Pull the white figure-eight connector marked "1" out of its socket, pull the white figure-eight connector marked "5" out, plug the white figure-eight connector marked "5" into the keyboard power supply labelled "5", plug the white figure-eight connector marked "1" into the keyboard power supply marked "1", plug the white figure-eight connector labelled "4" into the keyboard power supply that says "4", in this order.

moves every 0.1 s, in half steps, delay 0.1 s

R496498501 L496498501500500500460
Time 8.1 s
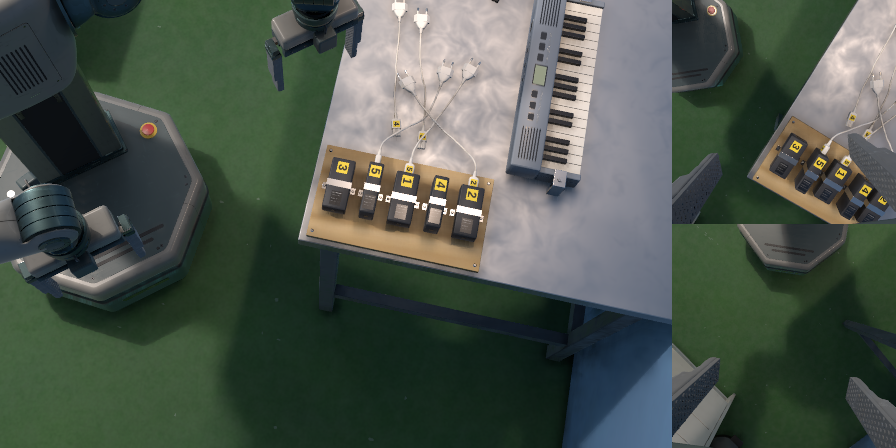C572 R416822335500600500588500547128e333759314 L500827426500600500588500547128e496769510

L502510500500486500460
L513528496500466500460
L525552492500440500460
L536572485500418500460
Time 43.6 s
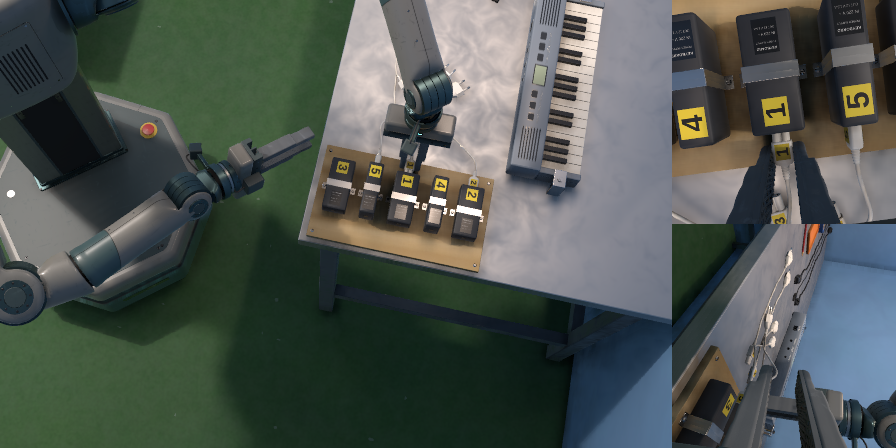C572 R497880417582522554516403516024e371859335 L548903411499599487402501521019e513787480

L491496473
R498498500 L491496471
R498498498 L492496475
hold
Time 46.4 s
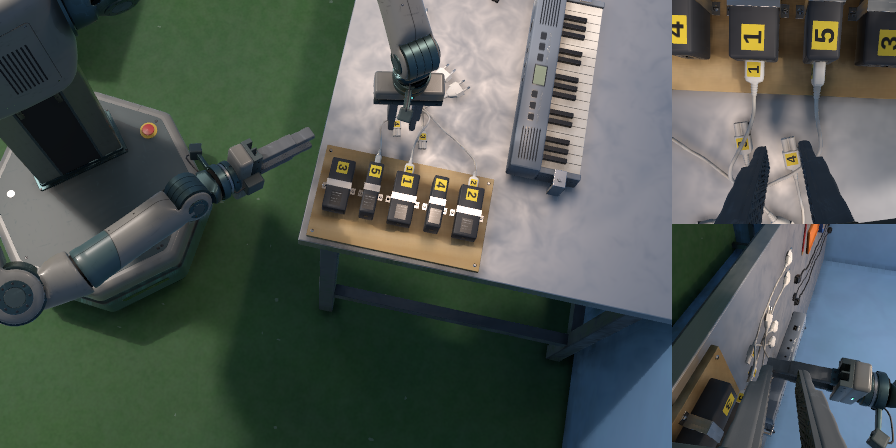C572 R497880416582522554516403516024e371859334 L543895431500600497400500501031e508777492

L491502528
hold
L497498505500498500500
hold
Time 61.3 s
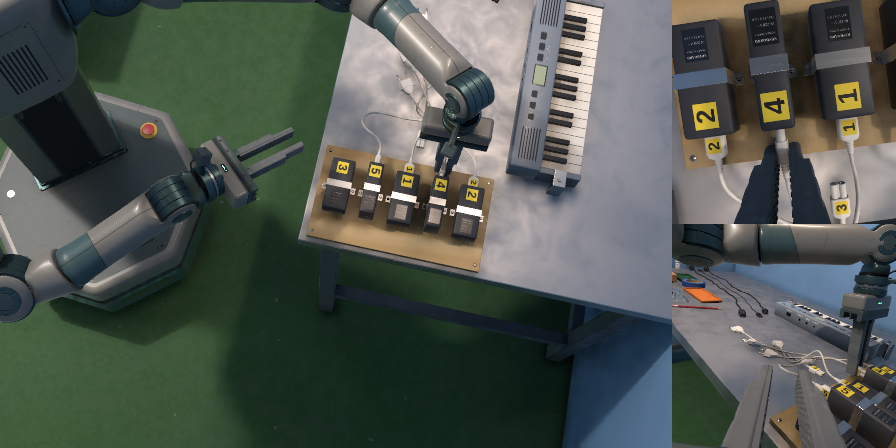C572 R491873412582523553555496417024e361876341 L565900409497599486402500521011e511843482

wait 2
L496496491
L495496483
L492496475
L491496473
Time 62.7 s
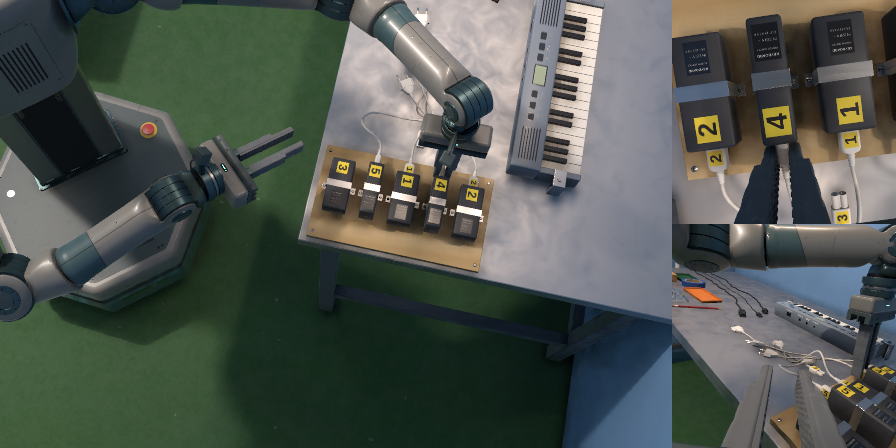C572 R491873412582523553555496417024e361876340 L564900406497599488402500521011e511845478

L499496504
hold
R498498502 L498496502
R499498504 L499496504
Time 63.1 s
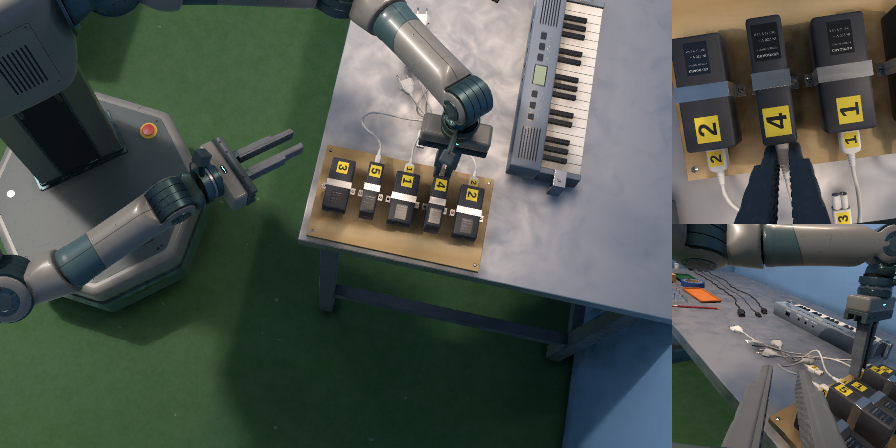C572 R491873412582523553555496417024e361876340 L564900406497599487402500521011e511844479

hold
hold
L499496506500500500520
hold
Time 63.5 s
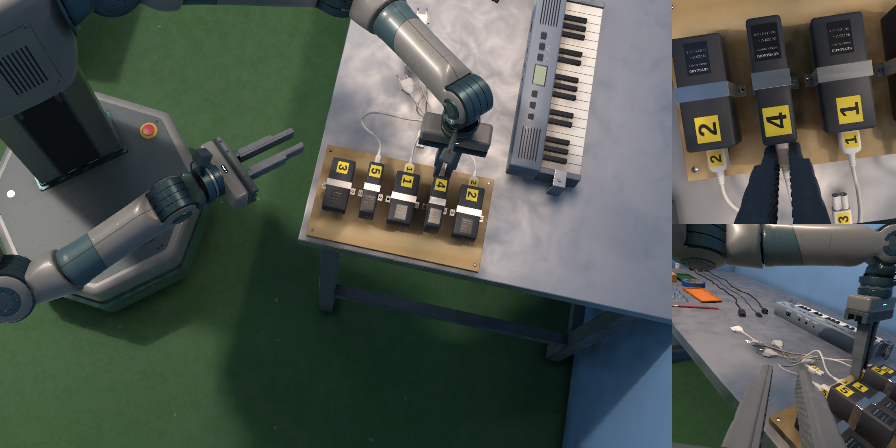C572 R491873412581523553555496417024e361876341 L564901406497599486402500521011e511844480

hold
R496498499 L496498499
L498484498
L498460500
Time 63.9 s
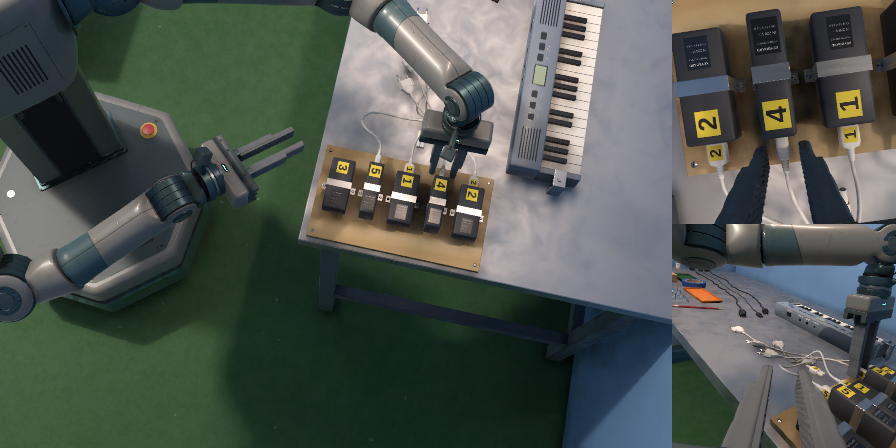C572 R491873413581523553556496417024e361876341 L564900407497599486402500521031e511844480

R496496501500502500540 L500432510500500498539
R496496503500500500540 L502406522
R496498503500500500540 L502398534
R498498500498500500516 L503402538
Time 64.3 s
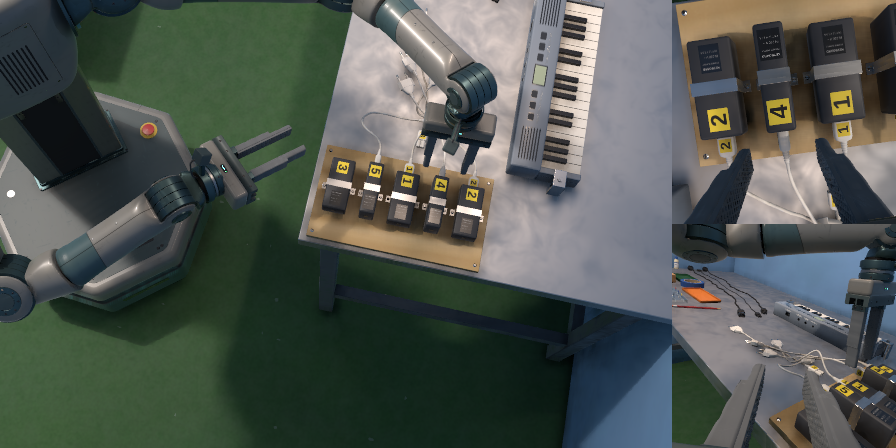C572 R491873412582523553555497417054e361877341 L565891408498599486402501521070e512840481

L504418536
L503438528
L501460518
hold
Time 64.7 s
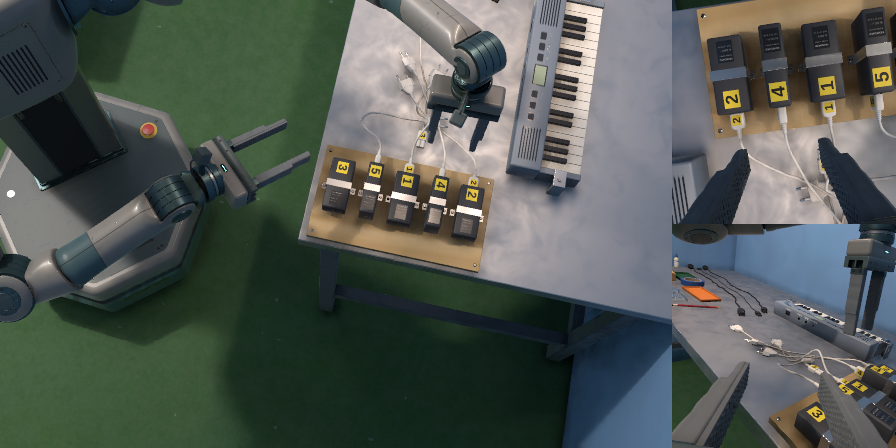C572 R491873412582523553555496417070e361877341 L566876414498599486402501521070e513833484

hold
L496496503
hold
hold
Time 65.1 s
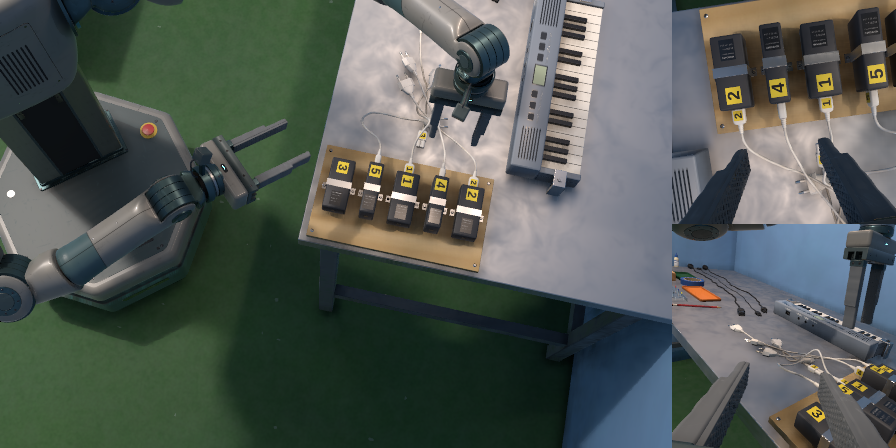C572 R491873412582523553555496417070e361877341 L566874415497599486402500521070e513832485

hold
hold
hold
hold
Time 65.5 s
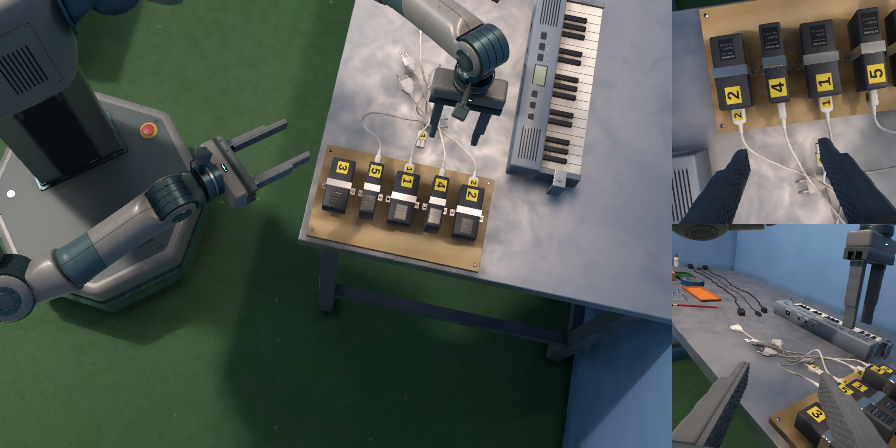C572 R491873412582523553555496417070e361877341 L566874415497599486402500521070e513832485

hold
hold
hold
hold
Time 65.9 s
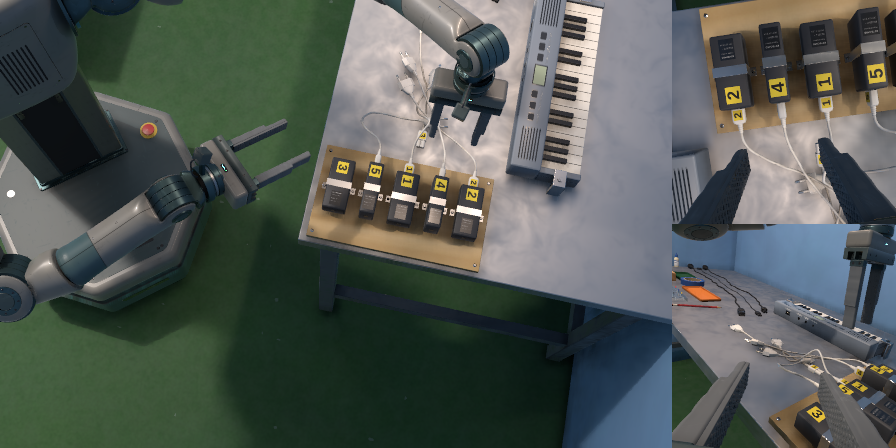C572 R491873412582523553555496417070e361877341 L566874415497599486402500521070e513832485

done
